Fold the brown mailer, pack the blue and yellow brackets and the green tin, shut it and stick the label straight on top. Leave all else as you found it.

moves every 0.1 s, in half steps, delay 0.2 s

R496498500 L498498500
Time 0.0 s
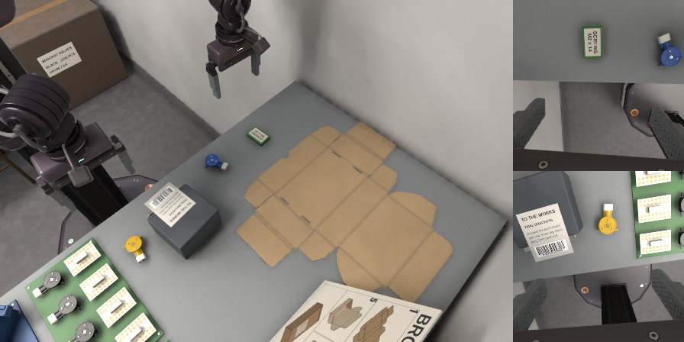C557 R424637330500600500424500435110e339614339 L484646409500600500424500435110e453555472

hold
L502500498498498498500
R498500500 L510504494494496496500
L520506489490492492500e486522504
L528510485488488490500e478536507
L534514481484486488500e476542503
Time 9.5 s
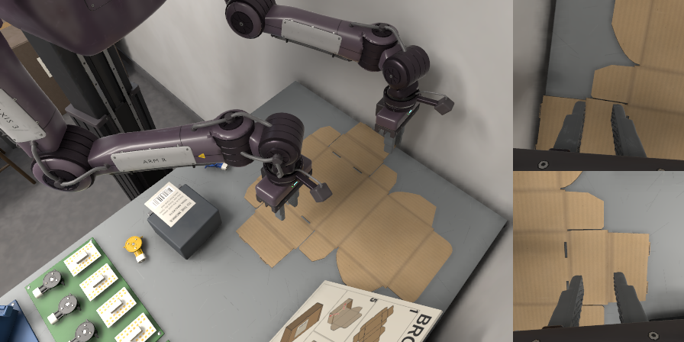C557 R513665323510599490430500428010e417615333 L579667376514598486430500429005e494608427

R519550448496506495500 L521536502503506501500
R523548459 L524542490
R524542470 L525540482500502500500
R517526484 L518526486500500500500
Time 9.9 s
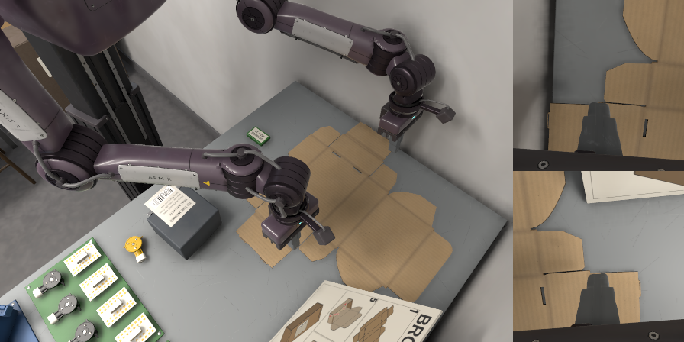C557 R517675313512599488428500431000e421615333 L584675376512598488427500431000e501604427

R506510493 L507510495
R497502499
L496496500
hold
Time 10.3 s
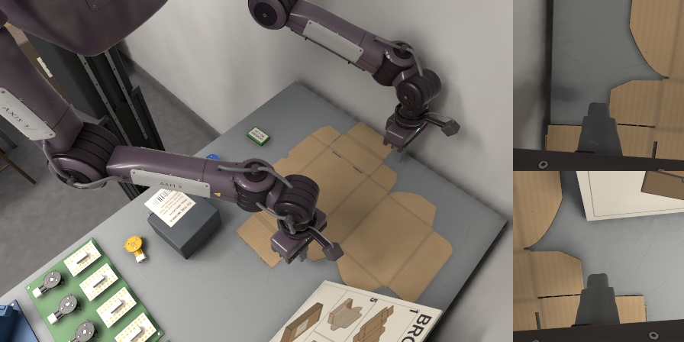C557 R520679310512598488428500431000e424614333 L587679374512599488427500431000e505601425

R500498500
R500502500 L500502500
R501520502500502500500 L500520500
R503538503 L499536503
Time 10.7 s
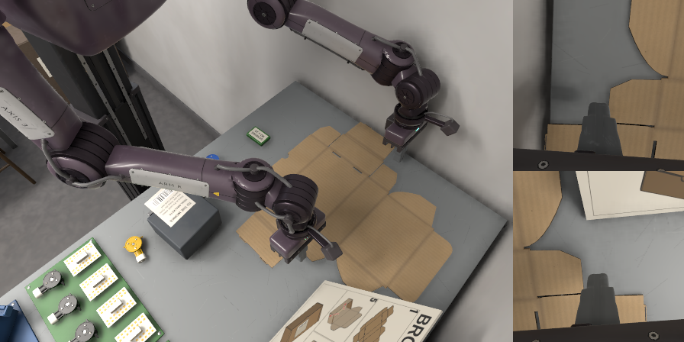C557 R520680310512598487428500431000e424614333 L587680374512598487427500431000e506601424

R503538501 L499536503
R501526502 L501524502
R498516501 L498514501
R498508501 L495506502
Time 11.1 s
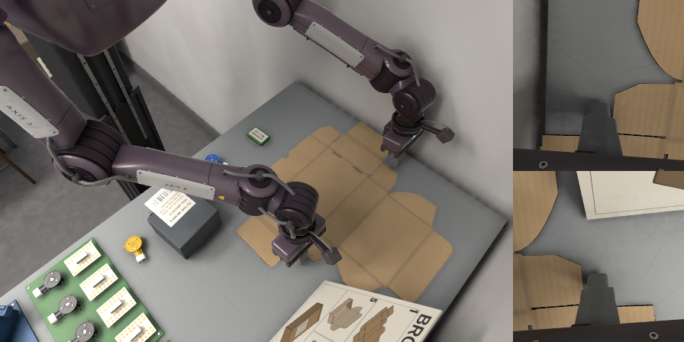C557 R521687311512598487427500432000e427613334 L588687374512599488427500431000e509598422

L495506502
hold
hold
R502504505 L489504496
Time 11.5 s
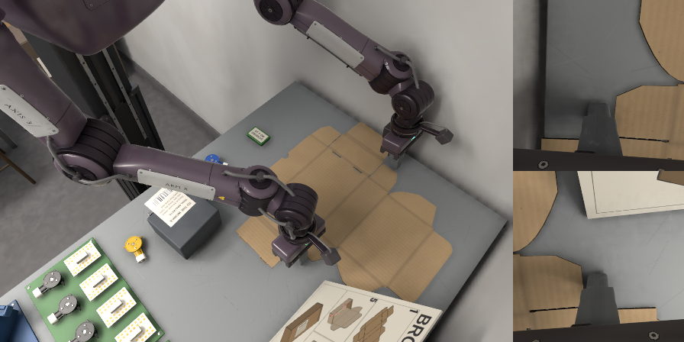C557 R521687311512598487427500432000e427613334 L588687374513598487427500431000e509597422

R507502510 L483500492
R511500515 L479500487499500503500
R514498516 L484498488
R509490511 L488490492
R507482510 L488482492
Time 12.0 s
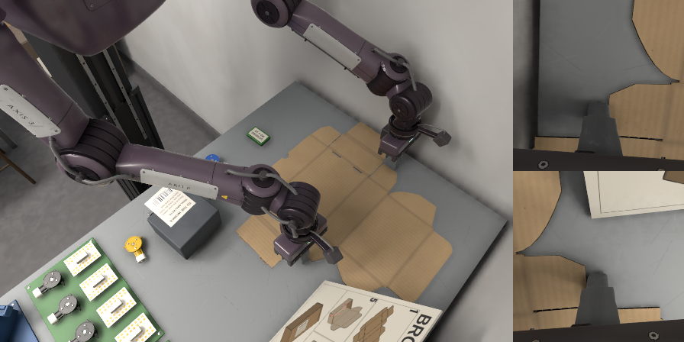C557 R522687312511599487427499432000e429613334 L586687373512598488428500431000e507599422

R507478510 L487480490
R506480508 L483484492
R508488503501494497500 L476490495498496501500
R509494496501488497500 L469496498498492501500
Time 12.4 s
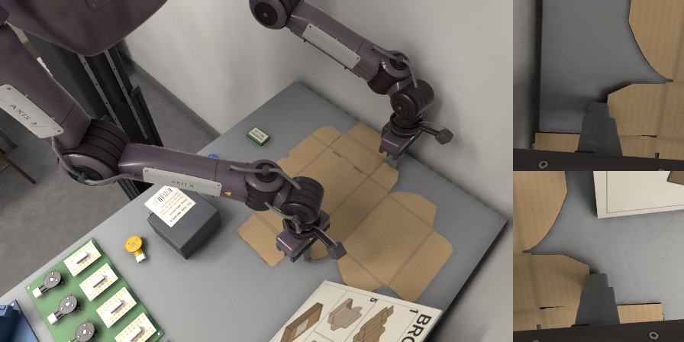C557 R522685313511598486427499432000e428613334 L586684373513598488428501431000e506601424

R510494493503486497500 L463502501499490503500
R509496496503486497500 L463502501497490503500
R510496498503486497500 L463502501497490503500
R511496495502486499500 L461502500497490503500
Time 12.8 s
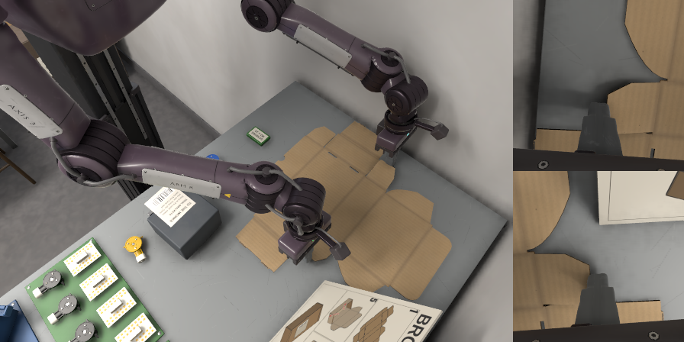C557 R523684310512598487432499427000e429613333 L582683374514598489433501426000e499605427

R511496495502486499500 L461502500499490503500
R510498498503486497500 L462502499499488503500
R511496500503486497500 L464502498497488503500
R511496500503486497500 L463502501496490502500
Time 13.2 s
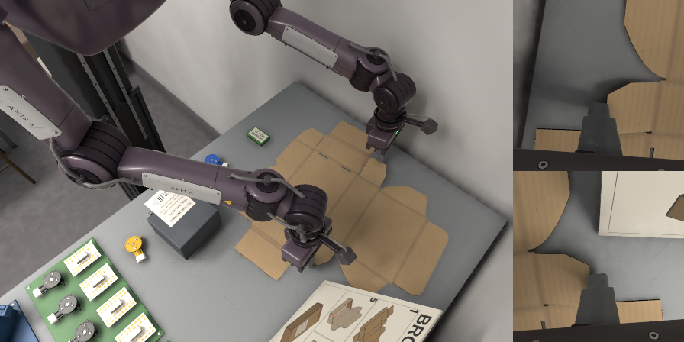C557 R524684308512599488439498421000e430612332 L576683377515598491440501420000e493609430

R510496498503486497500 L463502501496490502500
R508498499504486498500 L464502498497490503500
R508498499504486498500 L466500497499488503500
R508498499504486498500 L467500499498490501500
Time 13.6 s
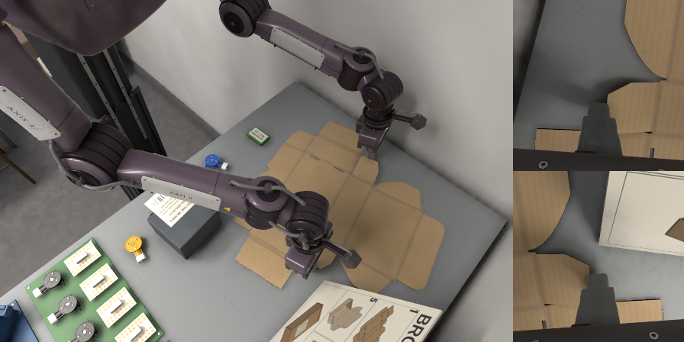C557 R525683305514598490447499415000e431612331 L570683379516598492448501414000e487612432

R508492503 L474496496
R507484512501496497500 L484488488
R509476520 L487478481
R507476521 L487476480496500502500
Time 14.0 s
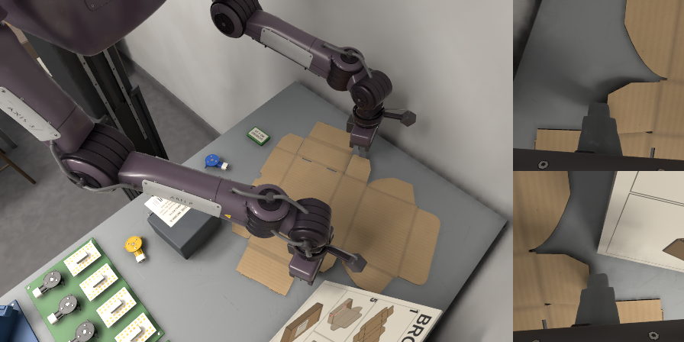C557 R527682303514599491452499412000e432611330 L566682380516598493454501411000e483613434

R500492504 L496492495
R490514487 L506514515
R487526480 L510526522
R488526483 L508526518500500500500
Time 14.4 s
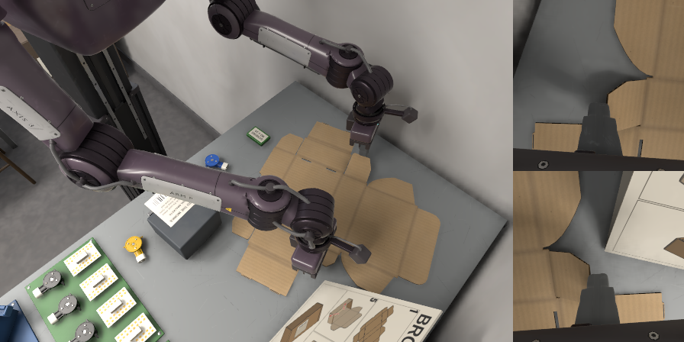C557 R527679304515598491453499412000e431611330 L565679379516598492454500411000e483613433

R492522492 L501522508
R498518501 L496516500
R501506508 L492506492
R503494512 L491496491
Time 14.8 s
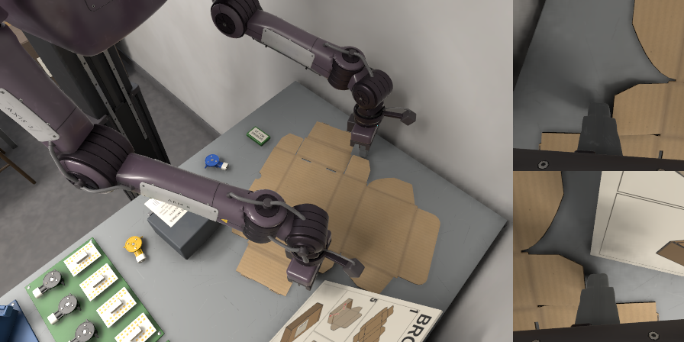C557 R526685302515598492453500412000e431611330 L567685381515598492454500411000e484613434

R504482514 L492480486
R507470516 L489470485
R510466524 L486466478
R513468529 L483470472
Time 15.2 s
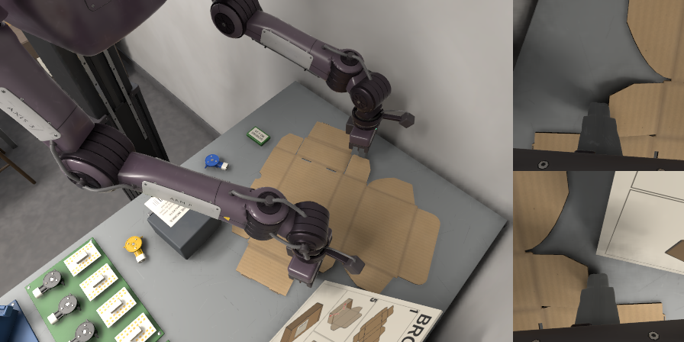C557 R527683304515598491453499412000e431611330 L566682379516598492454500411000e483613433

R515474535 L480474465
R518480540 L479480461
R522490545 L474490457
R523494542 L476494456
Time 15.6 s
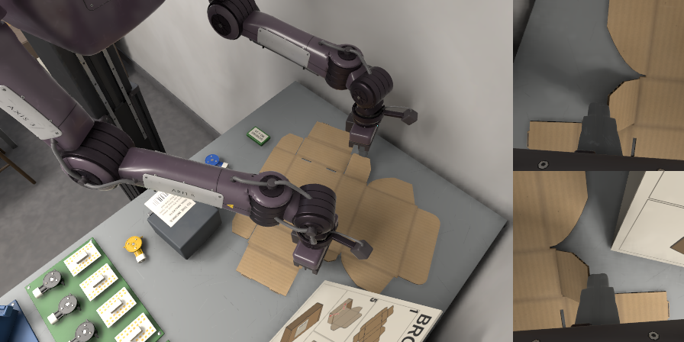C557 R529676309515598491453500412000e433611332 L563676374516598492454500411000e482613431

R520502546 L476500456
R517510543 L476510460
R515522535 L478522466
R512530527 L482532473
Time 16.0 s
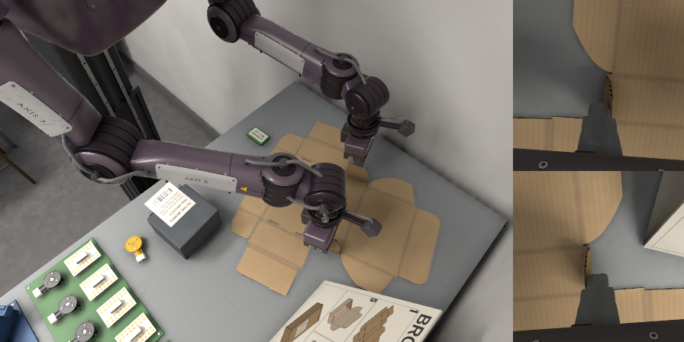C557 R535677320515598492453500412000e437610334 L558677363515598492454500411000e483613429

R505534517 L488536483
R501534508 L495534493
R499526503 L497526499
R497516499 L499516503
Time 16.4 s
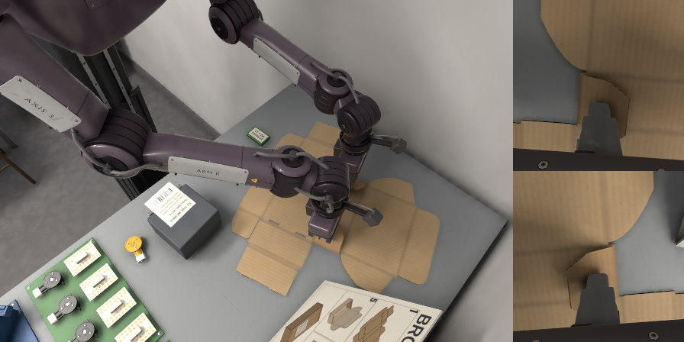C557 R537684324515598492453500412000e441608335 L555684359515599492454500411000e484612427

R497508497
R496504495 L500504504
R491488491 L502488510
R487470481 L506470519
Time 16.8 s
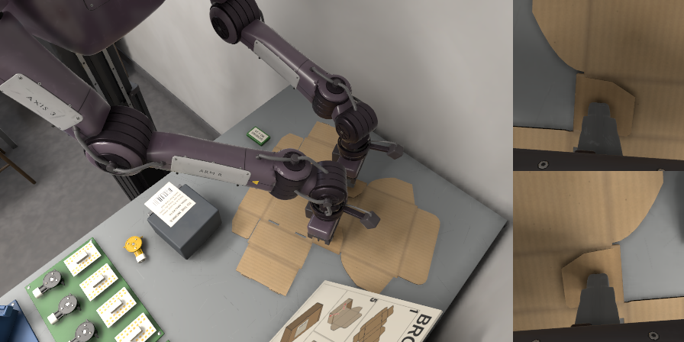C557 R537686324516598492453500412000e441607336 L555686359516598491454499411000e484612426

R483462472 L512460527
R475466467 L512466536
R459480468 L502480549
R443494475501500502500 L487494560
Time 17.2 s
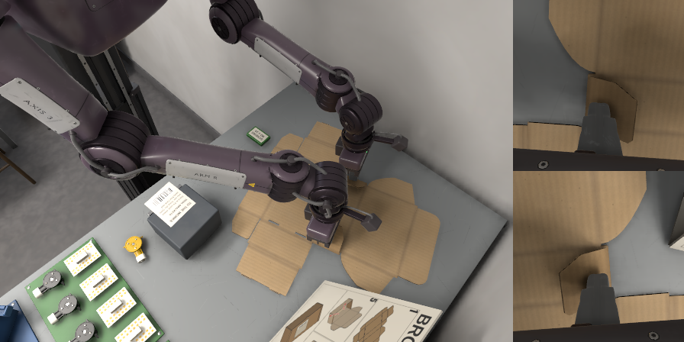C557 R534679318516598492453500412000e436610334 L558679365515598492454500411000e482613429

R422502491 L463500571501500502500
R405502507502500504500 L439500575502500504500
R393502515 L425502577502500504500
R390502518502500504500 L420504577504500505500
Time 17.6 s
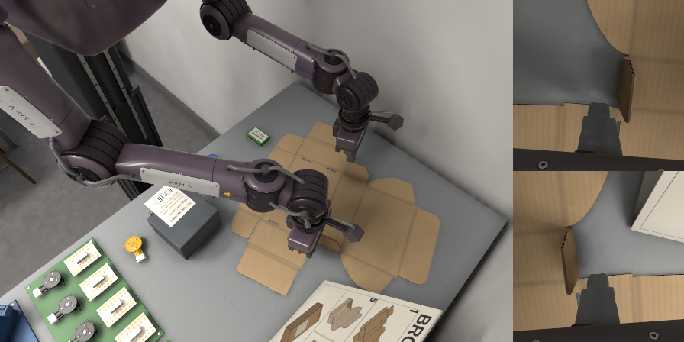C557 R521679316514599492453500412000e421615335 L553679378514599492454499411000e471616438

R391504520502500505500 L420504577504500505500
R393504519502500505500 L424504575502500504500
R402504517502500505500 L431504567502500504500
R419504514 L443502558502500504500
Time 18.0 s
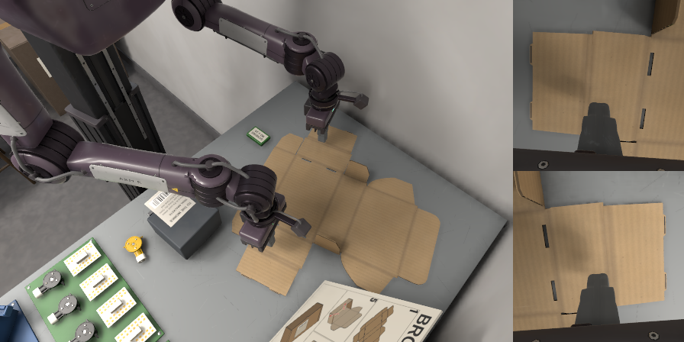C557 R497679320512599494453500412000e399616339 L536679395511599494454500411000e453615449

R453502508 L465500535
R484500503501500502500
hold
hold
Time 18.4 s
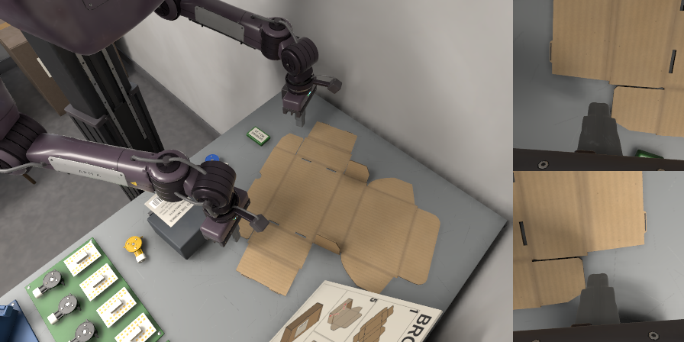C557 R483680322510599495453500412000e389615341 L526680405510599494453499412000e444613452

hold
hold
R495498502 L495498502
R495498502
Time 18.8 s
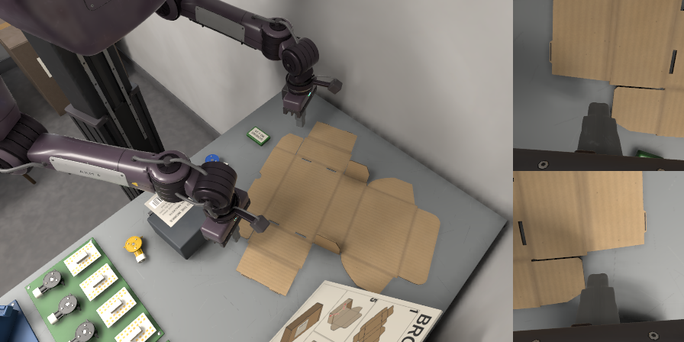C557 R483680322509599495453500412000e390615341 L526680404509599494453499412000e444613452

L498500501
hold
hold
hold
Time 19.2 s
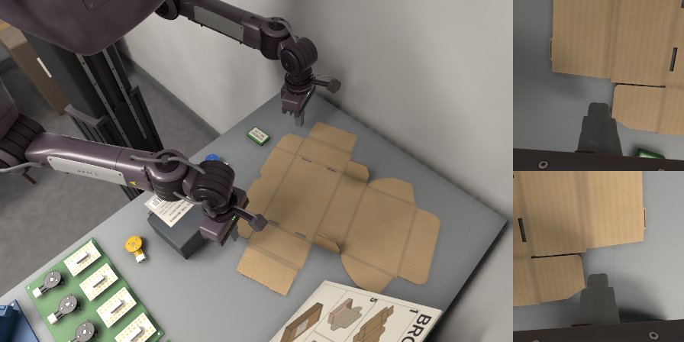C557 R483680322509599495453500412000e389614341 L526680405509599494453499412000e444613452

R499518503 L496518502
R499536503 L496536500
R499536503 L497536499
R500526504 L497526499500500500500e519502513
R501514508 L495514493e516500511
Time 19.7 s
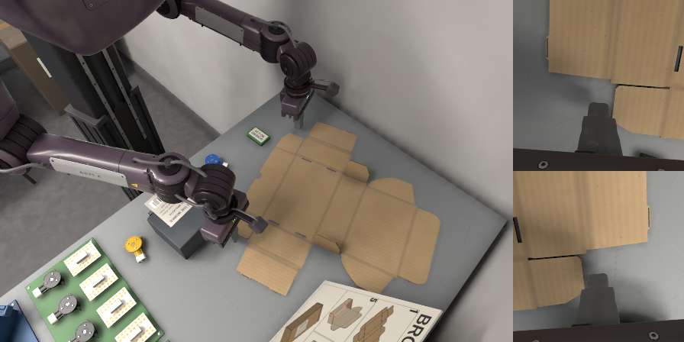C557 R483686323509599495453500412000e390615341 L525686405509599494453499412000e446613454

R503504512 L493502488e508500503
R506498515 L491500484500500500500e504500500
R506496515 L492498486
R504490509 L493490488
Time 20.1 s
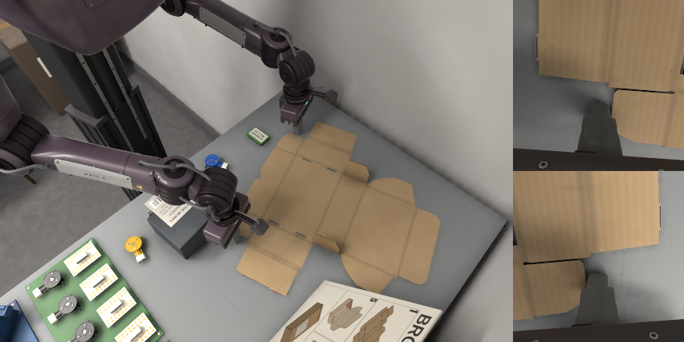C557 R484687325509599495453500412000e391615340 L525688403509599495454500411000e448613456

R503480512 L493480488
R505472515 L490472487
R506468519 L488468483
R510468522 L487468480
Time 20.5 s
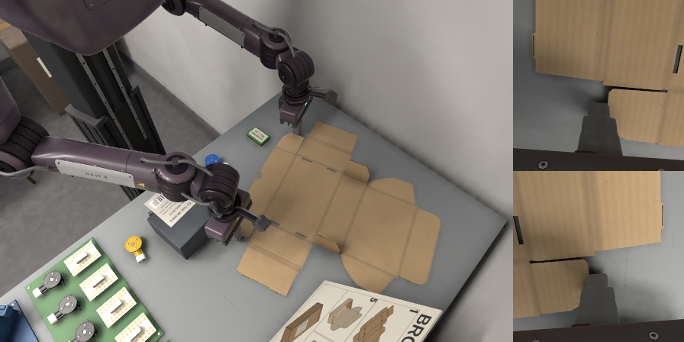C557 R484685325508599494453499412000e391615339 L524685402510599496454501411000e447613456

R510472522 L487474480
R501492506 L496494495
R492514486 L505514515
R488526479 L510526522
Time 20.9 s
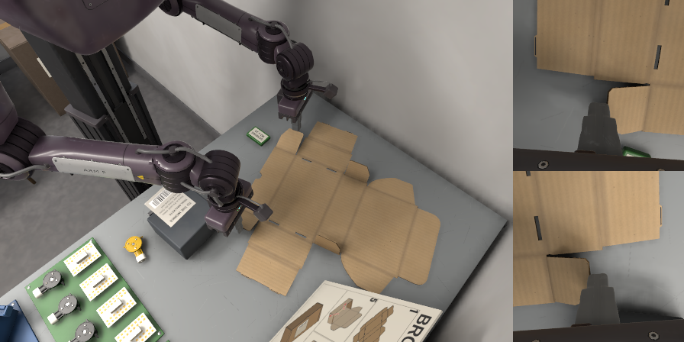C557 R485678327509599494453499412000e391615338 L523678400510599496454501411000e446613455

R488526483 L508528518
R493524494 L501524508
R499518503 L496518500
R501508508 L494508492
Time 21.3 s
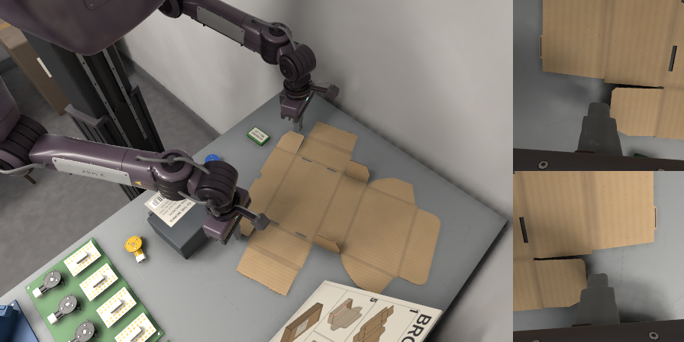C557 R483684324509599495453500412000e390615341 L525684404509599495454500411000e446613454

R503496512 L493496490
R506482513 L493480488
R507470516 L489470485
R510466522 L486468478
